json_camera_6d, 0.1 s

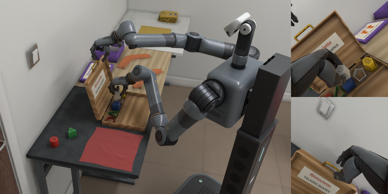R -238 -201 1617, -26 76 59, -95 -33 1, 27, tips 17 25 124, 25 69 125, 6 68 124, -13 41 67. L -156 -25 1740, -22 75 62, 93 36 -11, 30, tips 17 -22 123, 26 -70 124, 6 -65 124, -14 -43 56. Base. Camera 1102, 5 -81 -58
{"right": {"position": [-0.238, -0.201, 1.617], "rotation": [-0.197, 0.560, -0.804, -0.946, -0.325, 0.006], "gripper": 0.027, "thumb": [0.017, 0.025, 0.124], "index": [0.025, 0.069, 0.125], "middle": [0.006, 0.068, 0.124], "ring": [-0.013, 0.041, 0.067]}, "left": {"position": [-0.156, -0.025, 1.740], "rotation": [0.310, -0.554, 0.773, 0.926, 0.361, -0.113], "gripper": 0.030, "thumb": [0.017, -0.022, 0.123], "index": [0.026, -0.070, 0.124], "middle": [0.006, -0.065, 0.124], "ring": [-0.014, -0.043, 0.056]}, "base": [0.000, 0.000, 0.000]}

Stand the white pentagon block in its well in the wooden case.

{"right": {"position": [-0.209, -0.212, 1.628], "rotation": [-0.266, 0.550, -0.792, -0.938, -0.336, 0.081], "gripper": 0.027, "thumb": [0.017, 0.025, 0.124], "index": [0.025, 0.068, 0.125], "middle": [0.006, 0.068, 0.124], "ring": [-0.013, 0.041, 0.067]}, "left": {"position": [-0.151, -0.025, 1.779], "rotation": [0.247, -0.570, 0.783, 0.946, 0.318, -0.067], "gripper": 0.015, "thumb": [0.018, -0.036, 0.121], "index": [0.025, -0.063, 0.123], "middle": [0.006, -0.059, 0.122], "ring": [-0.013, -0.043, 0.056]}, "base": [0.000, 0.000, 0.000]}
